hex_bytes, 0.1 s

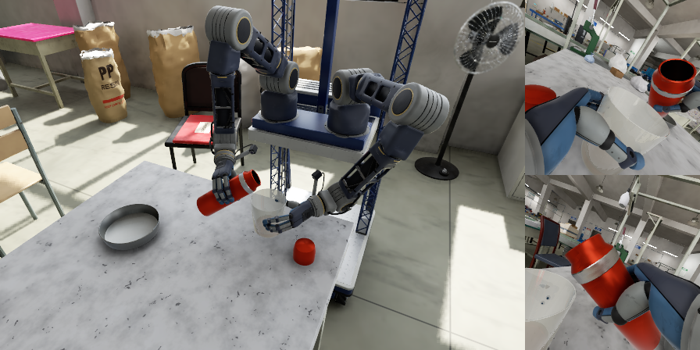R -85 559 689, 31 74 -60, -32 -52 -80, 40, tips 12 11 103, 18 63 105, 3 63 105, -11 67 102. L 22 613 690, -94 17 29, 30 0 95, 81, tips 13 18 99, 18 -88 104, 3 -83 105, -10 -81 102. Camera 690, 0 57 82, 100 1 0

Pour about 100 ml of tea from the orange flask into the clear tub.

80080080080783E831B168107FE7FE800800800800800800800800800800800800800800800000800800800800800800800800800800800800
